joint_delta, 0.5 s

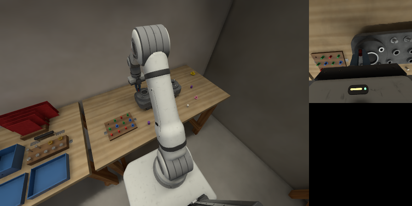R joints 5 31 98 0 50 -9, 608 -45 159, 0 0 -100, 7 -100 0, 11. Torso joints 557. Base. Head -26 49. Camera -5 116 725, 58 -28 -76, -44 -90 0

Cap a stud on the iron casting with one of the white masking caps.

R500499495502510498522
